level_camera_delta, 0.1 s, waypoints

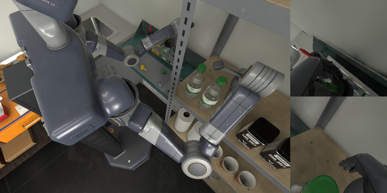R 314 513 309, 0 100 0, 58 0 81, 96, tips 15 -12 123, 21 106 124, 4 106 125, -13 107 122, -28 104 102. L 115 700 798, 0 100 0, 34 0 -94, 47, tips 15 -16 125, 24 -78 126, 6 -78 125, -9 -40 66, -21 -39 59. Base. Camera 1744, -6 87 49, 100 7 0

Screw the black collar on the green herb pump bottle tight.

R501500500500501500500 L501501501500500500501t499500500i500500500m500501500r500500499l500500500 B500500500
